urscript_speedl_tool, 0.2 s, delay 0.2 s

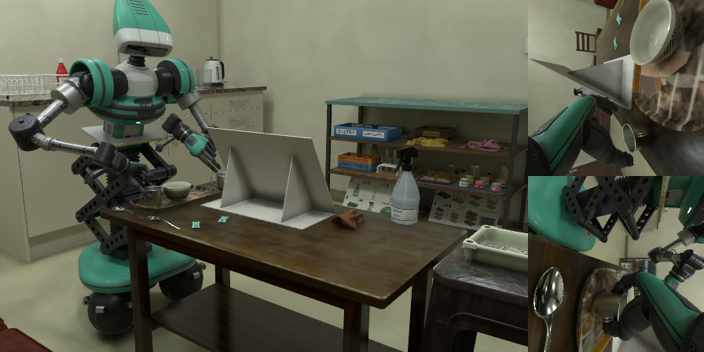R -388 426 1620, 66 75 7, -10 0 99, 50, tips 15 13 124, 24 76 125, 6 79 125, -10 43 56, -22 41 51. L -198 374 1827, 61 74 29, -42 -1 91, 83, tips 15 2 125, 24 -96 125, 6 -96 125, -10 -40 66, -21 -39 60. Base. Camera 1092, 0 22 98, 100 0 0

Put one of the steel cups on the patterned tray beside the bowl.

speedl(in_tool([0.000, 0.000, 0.000, 0.00, 0.00, 0.00]), a=5) # right
rq_move(109) # right
set_thumb([-0.002, -0.025, 0.000]) # right
set_index([0.001, 0.018, 0.001]) # right
set_middle([0.000, 0.021, 0.001]) # right
set_ring([0.000, 0.000, 0.000]) # right
set_little([0.000, 0.000, 0.000]) # right
speedl(in_tool([0.000, 0.000, 0.000, 0.00, 0.00, 0.00]), a=5) # left
rq_move(32) # left
set_thumb([0.000, 0.000, 0.000]) # left
set_index([0.000, 0.000, 0.000]) # left
set_middle([0.000, 0.000, 0.000]) # left
set_ring([0.000, 0.000, 0.000]) # left
set_little([0.000, 0.000, 0.000]) # left
set_base([0.000, 0.000, 0.00])
